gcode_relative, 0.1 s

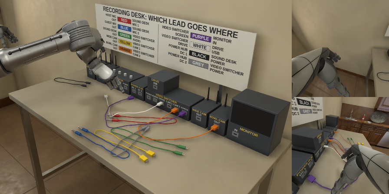R 679 -310 976, 41 -6 -91, -15 -99 0, 71, tips 9 -10 133, 16 108 136, 7 47 80, -11 44 71. L 500 437 1094, 27 -32 -91, -77 -64 0, 104, tips 9 10 133, 25 -112 135, 6 -113 135, -11 -113 131. Base. Camera -206 -1340 1609, 65 61 -45, 68 -73 0

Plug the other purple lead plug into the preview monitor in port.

T1 G91 G1 X16.4 Y4.7 Z-4.8 A0.1 B-0.1 C-1.6 S61.9
T1 M100 (thumb) 0.6 3.5 -0.4
T1 M100 (index) 0.0 -3.2 -0.4
T2 G91 G1 X0.3 Y0.4 Z-0.3
